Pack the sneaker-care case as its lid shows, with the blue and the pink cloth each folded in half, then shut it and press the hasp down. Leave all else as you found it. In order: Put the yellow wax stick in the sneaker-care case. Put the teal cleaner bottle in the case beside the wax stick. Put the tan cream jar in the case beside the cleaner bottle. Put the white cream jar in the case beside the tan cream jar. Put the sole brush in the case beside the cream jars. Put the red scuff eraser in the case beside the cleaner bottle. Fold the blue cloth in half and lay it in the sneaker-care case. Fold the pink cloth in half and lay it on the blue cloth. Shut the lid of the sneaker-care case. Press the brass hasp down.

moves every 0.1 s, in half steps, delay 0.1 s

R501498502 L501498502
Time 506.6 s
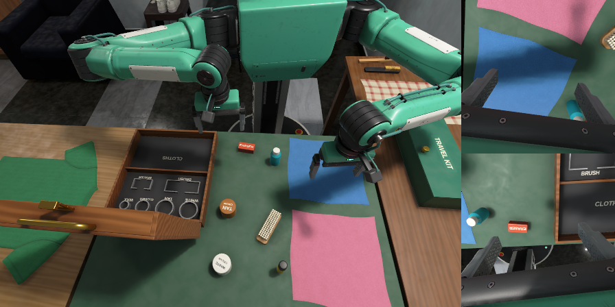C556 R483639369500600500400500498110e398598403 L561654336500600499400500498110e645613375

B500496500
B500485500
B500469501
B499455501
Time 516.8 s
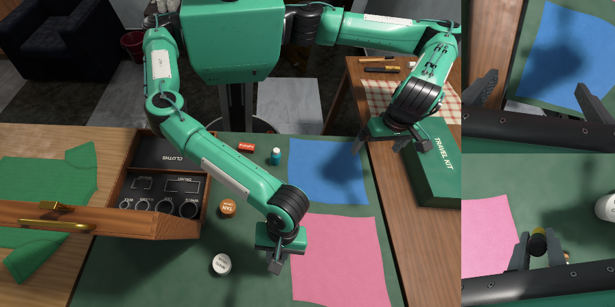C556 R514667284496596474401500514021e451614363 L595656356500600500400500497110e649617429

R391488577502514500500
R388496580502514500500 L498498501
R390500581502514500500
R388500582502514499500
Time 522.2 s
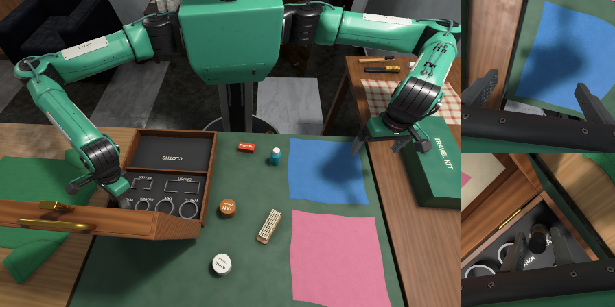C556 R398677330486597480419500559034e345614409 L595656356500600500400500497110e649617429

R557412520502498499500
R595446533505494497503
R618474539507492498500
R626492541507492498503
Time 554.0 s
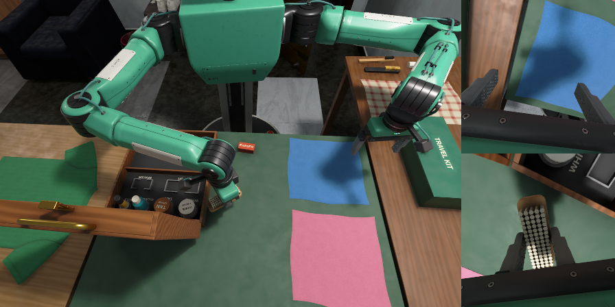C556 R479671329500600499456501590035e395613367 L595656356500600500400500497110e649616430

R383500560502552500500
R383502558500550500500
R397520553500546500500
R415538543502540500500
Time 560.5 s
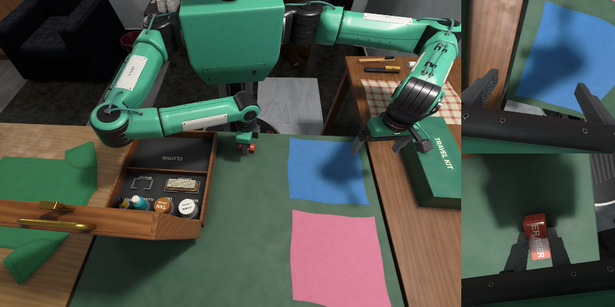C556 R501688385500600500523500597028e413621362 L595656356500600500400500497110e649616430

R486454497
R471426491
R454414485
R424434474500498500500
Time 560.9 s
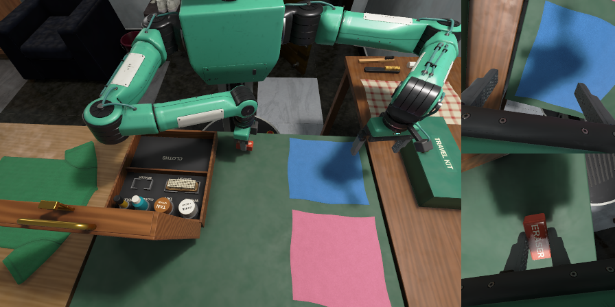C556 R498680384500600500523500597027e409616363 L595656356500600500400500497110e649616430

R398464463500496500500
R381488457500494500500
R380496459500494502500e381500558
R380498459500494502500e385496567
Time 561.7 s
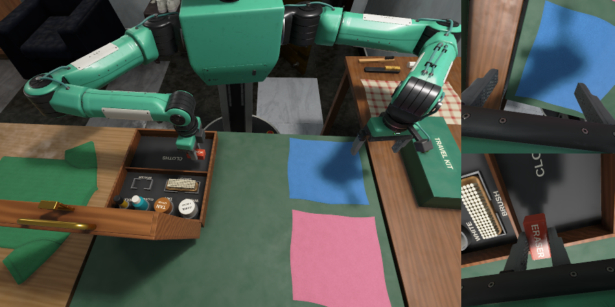C556 R455671368500600500517500599027e364612386 L595656356500600500400500497110e649617430

R380500459500496500500e429500582
R380500459500494500500
R383504457500494502500
R392524462500496502500
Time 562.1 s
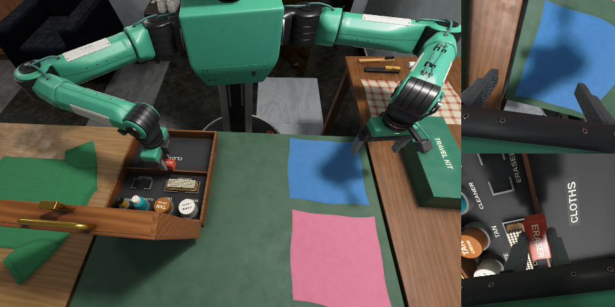C556 R433671360501600500514500599027e349613403 L595656356500600500400500497110e649617430

R409544468
R431548477
R458536486
R481518493
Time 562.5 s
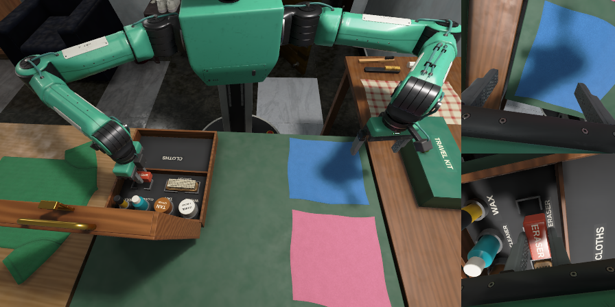C556 R411678352500600500512500599027e342617413 L595656356500600500400500497110e649617429

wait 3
R500498502
hold
hold
R501498502
hold
hold
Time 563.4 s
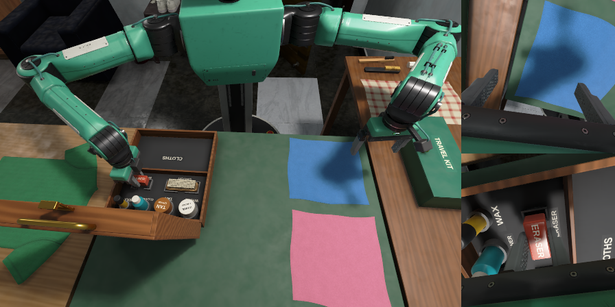C556 R409681351500600500512500599027e342618414 L595656356500600500400500497110e649617429

hold
R502506500500498500500
R502512499
R502512500
R500510502
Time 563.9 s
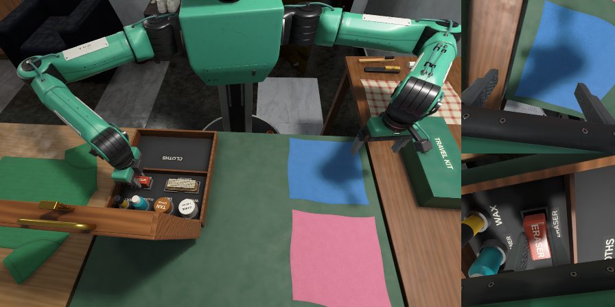C556 R409683351500600500511500599027e342618414 L595656356500600500400500497110e649617429

R500512502
R500514502
R500512502
R500506502
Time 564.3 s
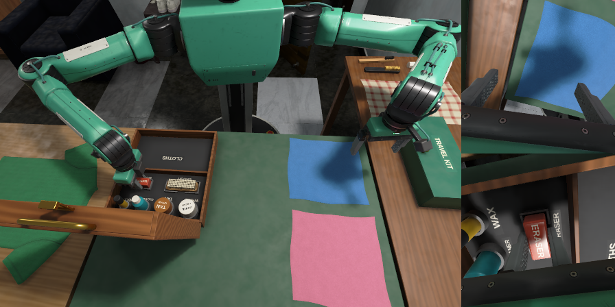C556 R409686351500600500511500599027e342619413 L595656356500600500400500497110e649617429

hold
hold
R500500502500500500514
hold
hold
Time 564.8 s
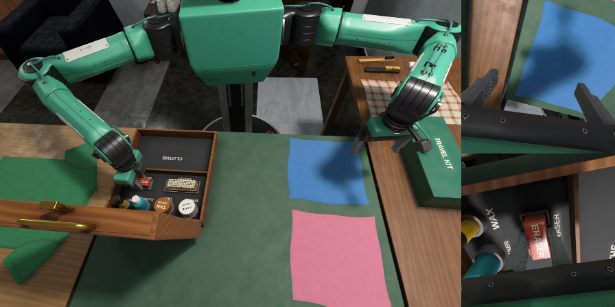C556 R409686351500600500511500599034e342619413 L595656356500600500400500497110e649617429

hold
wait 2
R506478501 L500484502500508502500
R518454502 L500472502498518501492
R544432506499500498500 L501472502495532503500
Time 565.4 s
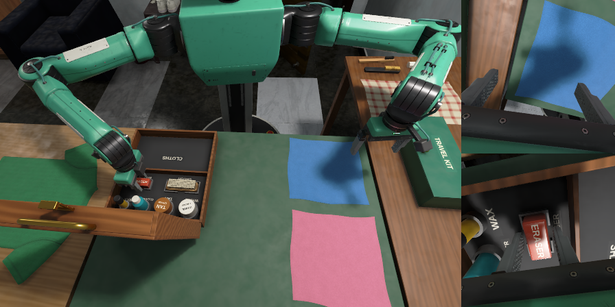C556 R409686351500600500511500599042e342619413 L595656356500600500400500497110e649617429

R569428511499500496500 L501482504494544507486
R600450512499500494500e537482441 L500490502494554509500
R622480515500502492500e551488426 L500496502494560509489
R632498515498502491500e560492420 L500498502492564508500
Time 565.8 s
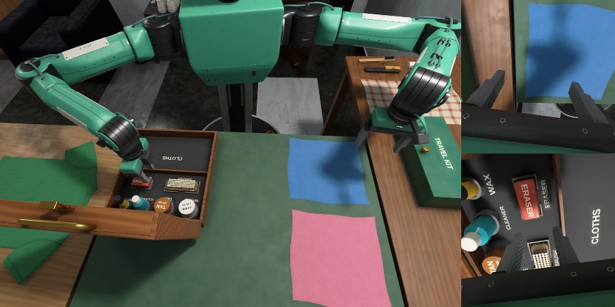C556 R420673352502600499511500599042e346615406 L595651356496600497403497523092e650616432

R634500518498500491500e567498417 L499498504492566508490e501506513
R634496518498500491500 L497496505492566508500
R632496517500500492500 L497496505491566510489
R630502517500500492500 L499500506493566511500
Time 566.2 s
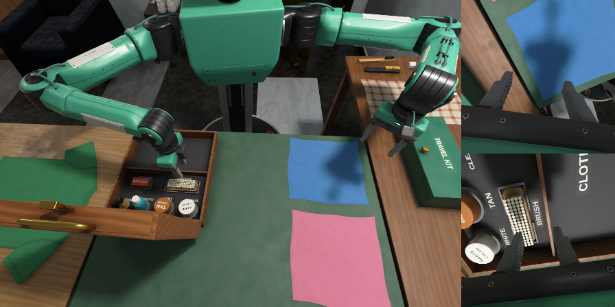C556 R450672355508600498512501599042e360614389 L595651356488599495428494569071e651617434

R632498515498500491500 L499498504492566508490
R632498517498502489500e600500436 L497498505492566508500
R629498519498502489500e600502442 L497498505492566508490e503500497
R630498517498500491500e610508446 L499498506492566508500
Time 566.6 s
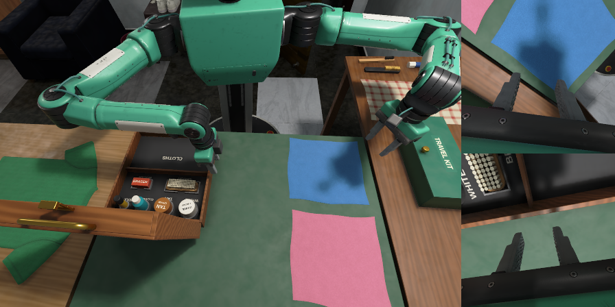C556 R478672358514599498512500599042e380615374 L595651357480598498468495594050e651619436

R632496517498500491500e616504452 L499504506492562508500
R632502517500500492500 L498542508495542505500
R630498517498500491500 L499574506497518503500
R630500517498500491500 L499592504500506502500
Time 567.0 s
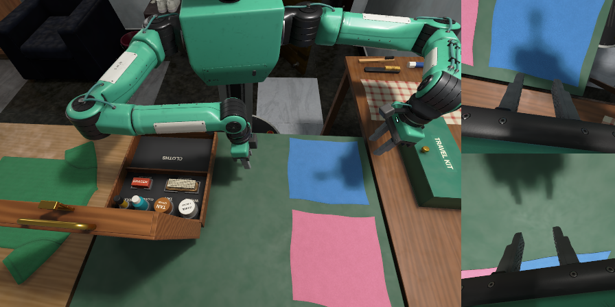C556 R505672361519598497513500599042e403616364 L595654358475597503508499600040e651619436

R628504516498502491500 L499592504500504500500
R618524514498502491500 L499584504
R602544514 L497572503498502500500e499510498
R569548511499500496500 L497554503498502500500
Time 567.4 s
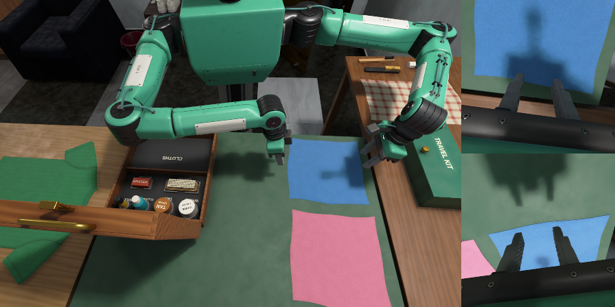C556 R532674364524597497514500599042e427619361 L595673358474597504512499599040e652624438

R542538506 L497538503
R516522502 L497520503500502500500
L498506501
R498500500
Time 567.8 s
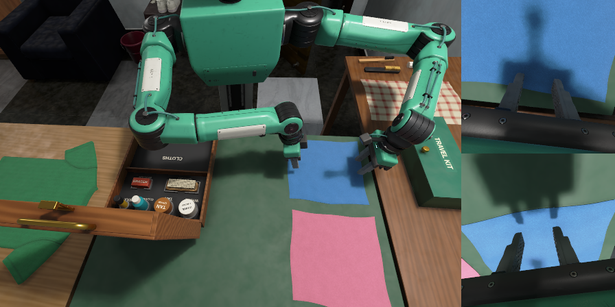C556 R543682365525597496514500599042e438624361 L595682358474597504513500599040e652625438

hold
R498500501 L500500502
R496508501 L500508500
R494518499500498500500 L500518500500498500500
R493526496 L500528500
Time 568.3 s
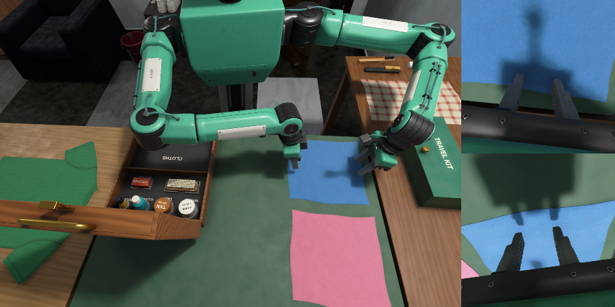C556 R543684365525597496514500599042e437625361 L595684358474597504514500599040e652625438

R494528499 L502530500
R496524501 L501526502
R498518501 L500520502
R498510501
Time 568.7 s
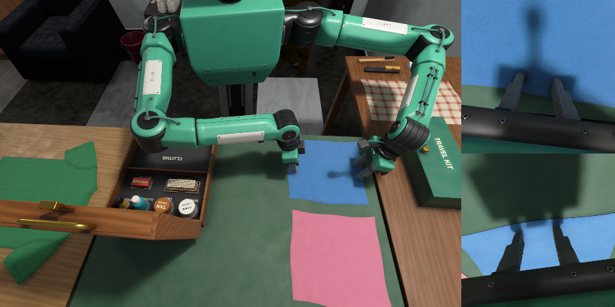C556 R542689365525597497513500599042e437628361 L596690358474596504513500599040e652626438

R498508501500500500497
hold
hold
hold
hold
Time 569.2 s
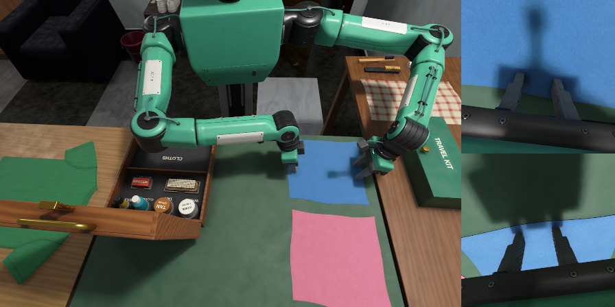C556 R542690365526597497513500599039e437629361 L596690358474597503513501599040e652627438

R498506500500500500490 L498506501500500498490
R498506500499500498490 L498504501500500498490
R498504501498500500490 L499504504502500499490
R498504501500500502490 L499504504502500500490
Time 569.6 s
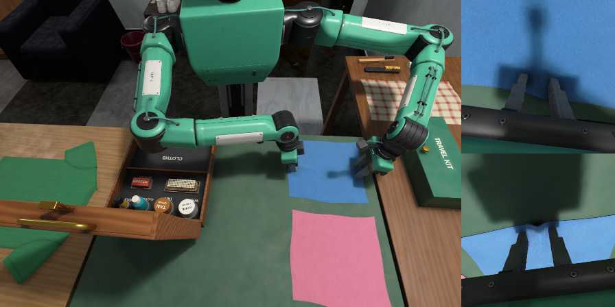C556 R542690365527596496513500599030e436629361 L596690358475597503513501599022e652627438

R498504500500500502490 L499504504502500500491
R498504500500500500490 L499504504500500498490
L499504504500500498494
R498504501500500500494 L499504504502500500494
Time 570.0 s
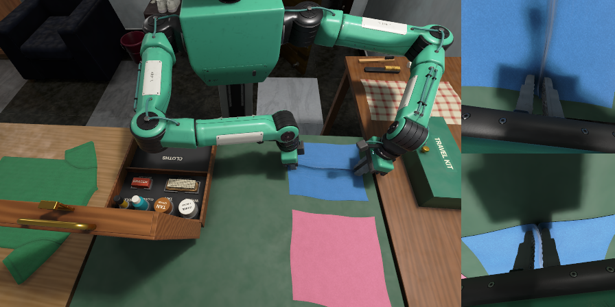C556 R542690364526596496513500599011e436629361 L596690358475597503513501599007e652627438

R498504501500500500495
R498504501500500500495 L498504501500500498500
hold
hold
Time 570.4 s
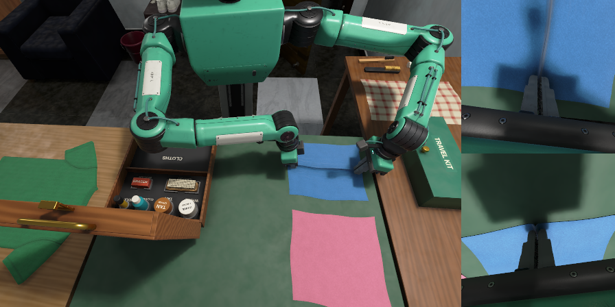C556 R542690365527596496513500599002e436629361 L596690358475597503513500599003e652627438

R498504501500500500500
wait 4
R498486501 L498484501
R498464501 L498462501
R498436501 L498434501500500500495
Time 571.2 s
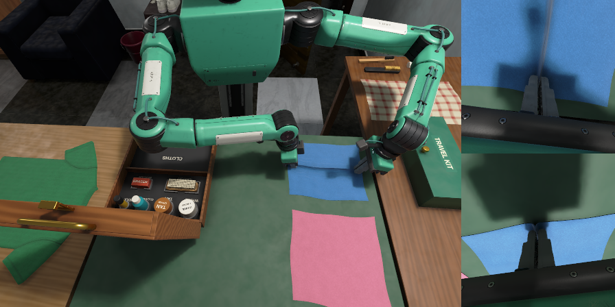C556 R542689365527596496513500599002e436628361 L596689358476597503513500599003e652626438

R495416505e497448497 L495416505
R489402512 L489400510
R482394516 L482392516
R473390520 L473388520
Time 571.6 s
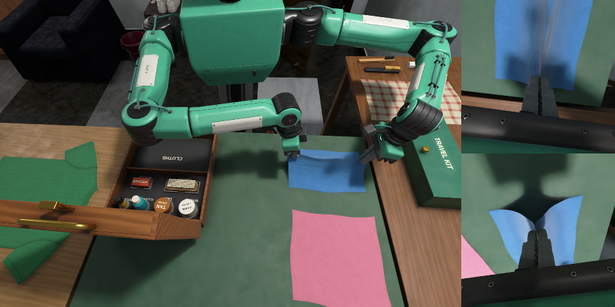C556 R541673365527596496513500599002e435619361 L595673358476597503513500599002e652623438

R464390522 L464390522e498474483
R443398523502500500500 L443398523502500500500
R418418524504500499500 L420416526504500501500
R393448524506500499500 L393446524506500499500
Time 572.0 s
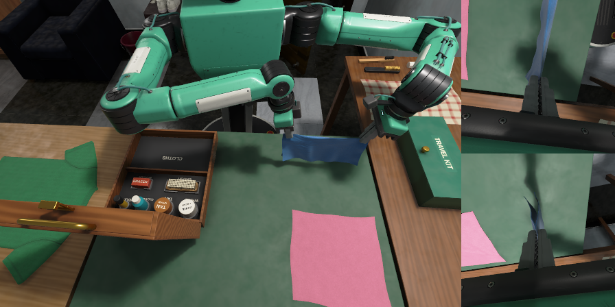C556 R532649370527596496513500599002e428607361 L585649364476597503513500599002e651618436

R376474521508500500500 L375472523509500498500
R368492520510498500500 L365490523508498500500
R366498519510498500500 L367496523508498500500e452492408
R367498522508498500500 L367498523508500500500e443486404
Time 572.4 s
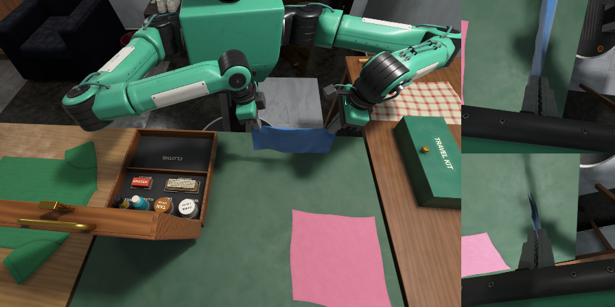C556 R507644374528596502512495599002e404606365 L560644368476597508512494599002e645617420

R365500521508500500500 L365500523508500500500
R364500519508500500500 L365498523508500500500
R366500519510500500500 L367500522508500500500
R366500519510498500500e379518594 L365498523506498499500e404486405
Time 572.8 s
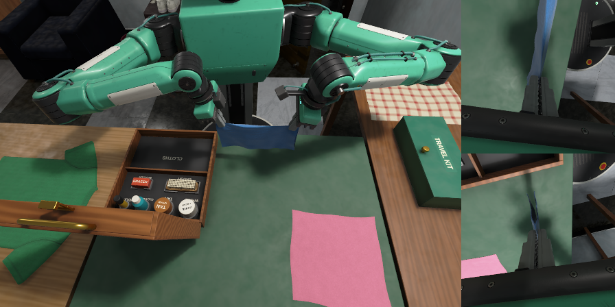C556 R479644378529596507512490599002e377611376 L533644372477596514512488599002e631614399

R366502519508498500500 L367498523506498499500e397486414
R365500521508500500500 L368498526508498500500e390488420
R369500524508500500500 L370500526508500500500e385488429
R381498525508498500500 L380498527506500501500
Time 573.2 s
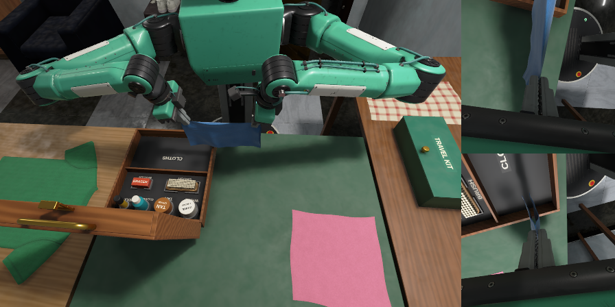C556 R455644382529595512511484598002e352614398 L508644376478596518511484598002e610611381

R393500528506498501500 L394498528506500501500
R405498528506500501500 L406496531
R412500532 L414498533504500501500
R412498534504500501500 L413498535504500501500e415492476
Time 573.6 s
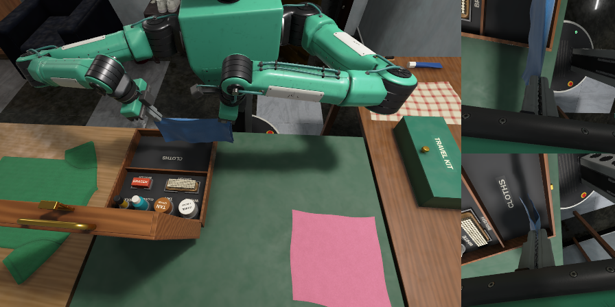C556 R429645388530594517510479597002e338617422 L483644383478595522511480597002e588609371

R413498535504500501500 L415500537504500501500e412488481
R417502536506500501500 L419502538504500501500
R426508536 L428508536
R452524528 L454524528502498500500
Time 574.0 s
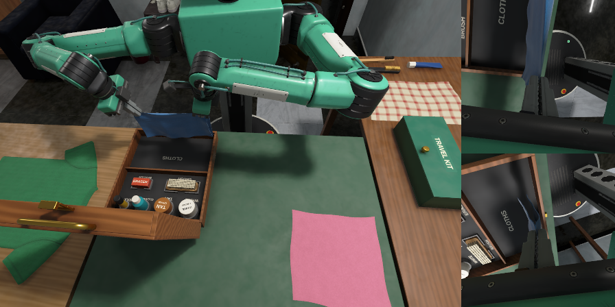C556 R411645396530593519511477597002e332617444 L465644390478594525511477597002e570607366

R480542524 L482544524
R499548529 L502550525
R505544532 L507546530
R503544523 L505542524
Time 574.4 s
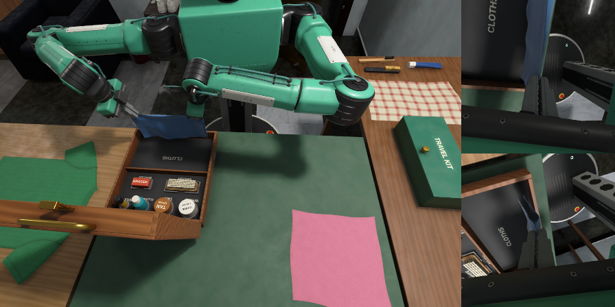C556 R407653401529593520510476597002e330616457 L461653395478594526510476597002e564611365

R501546504 L501544506498502500500
R499546477498500501500 L499546477e498522500
R498546456 L498548456496500499500e504522499
R496546450496500501500 L498546448496498501500e502522499
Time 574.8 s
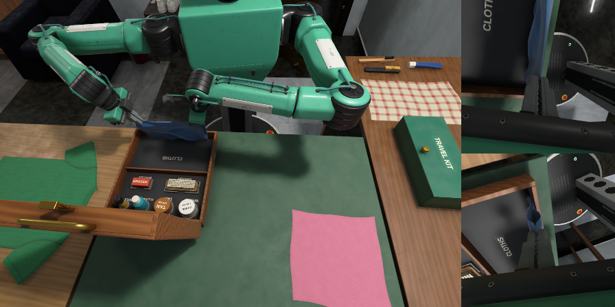C556 R407663400529594519511477597002e330616459 L460663394478594525511477597002e563616365

R496546450e501508480 L498546448e502524500
R496544450496500501500 L496546450496500501500
R496544448496500501500 L496546448
R496546448496500501500 L496546448496500501500
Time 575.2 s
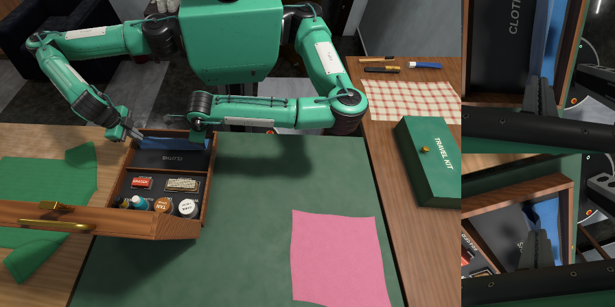C556 R406673389529594517510479597002e331618451 L459673383478595522511479597002e564620365

R496546450496500501500 L496546448496500501500
R496544450496500501500 L497544452496500501500
R497542452496500501500 L497542454496500501500
R497532460 L497532460
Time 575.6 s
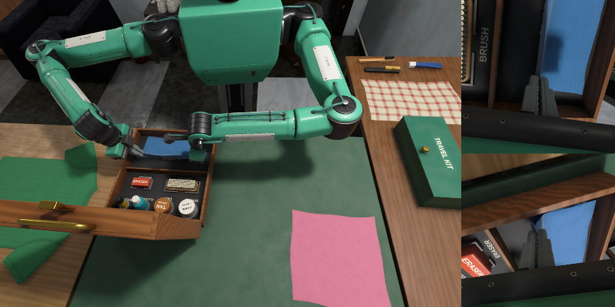C556 R405683377529595515511482598002e332622443 L458682372477595520511482598002e563626365

R499522471e505502472 L499522471
R499510485e504498482 L500510484
hold
hold
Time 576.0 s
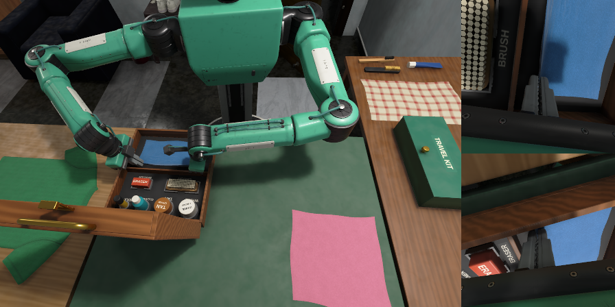C556 R404687372529595514511482598002e333623437 L458687366477595520511483598002e562629365

hold
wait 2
L503498503
R504498501 L505498503
hold
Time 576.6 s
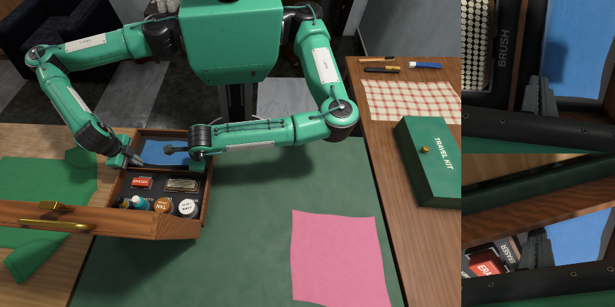C556 R404687372529595514511482598002e333623437 L458687366477595519511483598002e562629365

hold
hold
R501498502498500500514 L501498502500500498514
R501496502499500498500 L503496503
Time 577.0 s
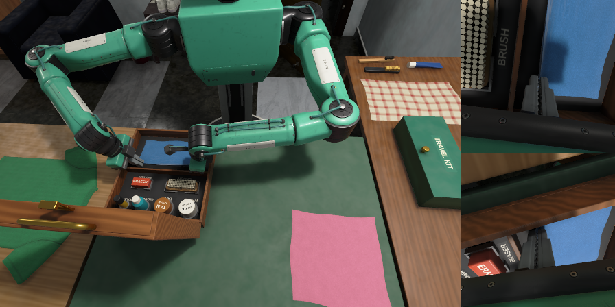C556 R404687372529595514511482598002e333623437 L458687366477595519511483598002e563629365

R501494502500500500500 L502494500
R502492500 L502492500
hold
R501496502 L501496502
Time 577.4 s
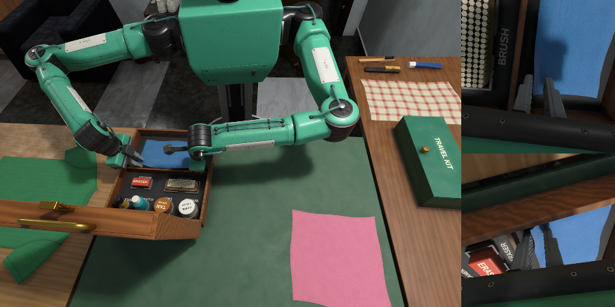C556 R404686372529595514511483598016e333623437 L458686366478595520511482598016e562629365

hold
hold
R507478498 L506478499e504484499
R514456493 L514456493498500501500e511474498
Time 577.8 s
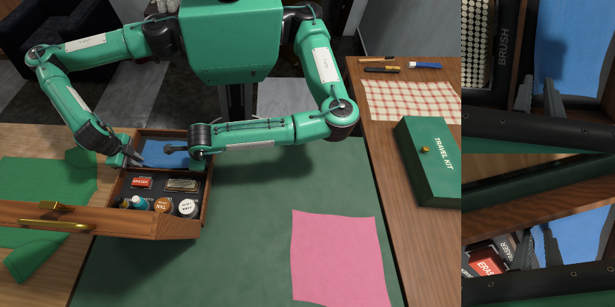C556 R404686372529595514511483598016e333623438 L458685366478595520511482598016e562629365

R535434482498500501500 L533434481e529464501
R557426468498500501503e516500440 L557428468498500501503e549464503
R584446452496500501500 L584448450498500501500e570472509
R602480444496502501500 L600484442498502501500
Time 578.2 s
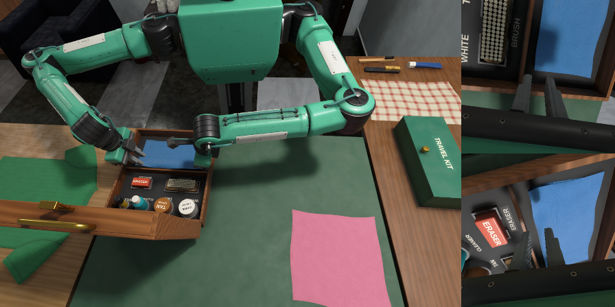C556 R413673367529595512511484598019e335621431 L466672361477596518511484598019e569621366

R612494436496502501500 L609494434496502501500
R614498437496500501504 L612498434496500501504
R612498438496500501500e572506390 L610500436496500501500e580500525
R612498438494500501503e576502397 L610500436496500499503e573498528
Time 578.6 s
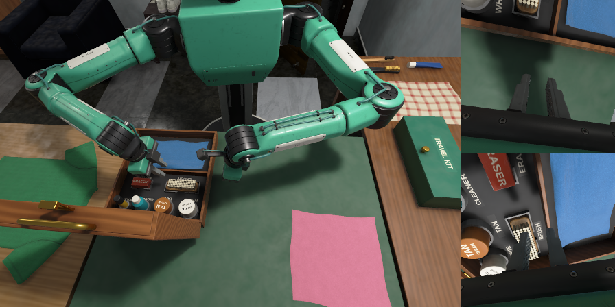C556 R435672354528596510511487598023e346625408 L489672347476596516511487598023e587621370

R610498438 L608500436496500499500e563500528
R612500438494502501500 L610500436496500501500e561504529
R610500438 L610500436496502501500e553500527
R612500438494502501504 L611498434494502501504
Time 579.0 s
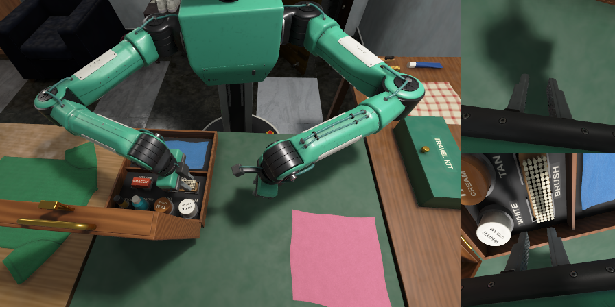C556 R457672340527596506512490599026e362625388 L511672334475596513512490599026e601621376

R610498438494500501500 L608498436
R610498438494500501500 L608500437496500501500
R610498436494500501500 L608500436496500501500e528500519
R608498437494502501505 L608498436494500501505
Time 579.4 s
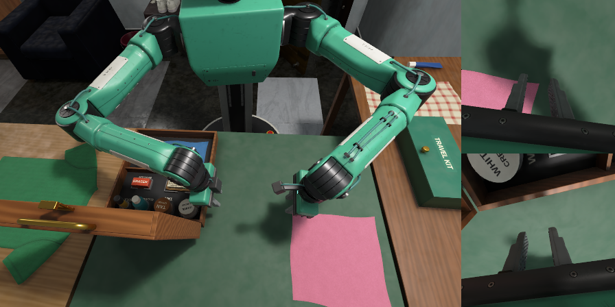C556 R480672327526596504512493599030e384626372 L534672320475596510513493599030e611622381

R610498438 L608496436494500499500
R610498438494500501500 L608498436494500499500
R608500436494500501500 L606500435e495500497
R606500437494502501504 L606500437496500501504e490494491
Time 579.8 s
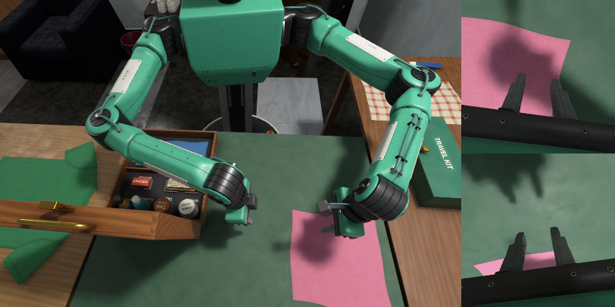C556 R501672315526597501513495599035e408625363 L554672308475596507513496599035e615621384

R606500437494502501500 L606500437494502501500
R603506438494500501500 L604506437
R594524442494500501500 L592526442496500499500
R578546451 L577550453496500499500
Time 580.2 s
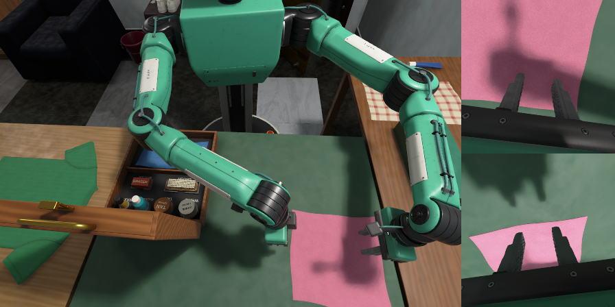C556 R526673300525597498513498599039e437624361 L579673292474596505514499599039e612621382

R554550466 L553552468
R532538479 L531538481
R511518490496500499500 L512518493
hold
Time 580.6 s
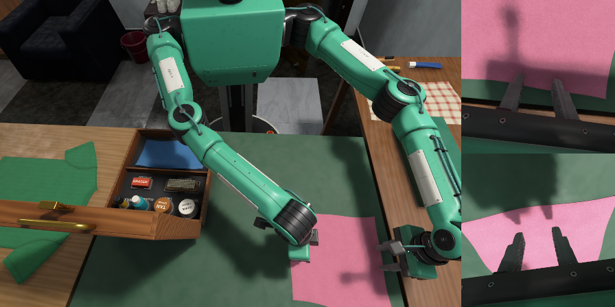C556 R537682293525597498514499599039e462626366 L589682286474596504514500599039e605625378

L497498503
hold
R497500503
hold
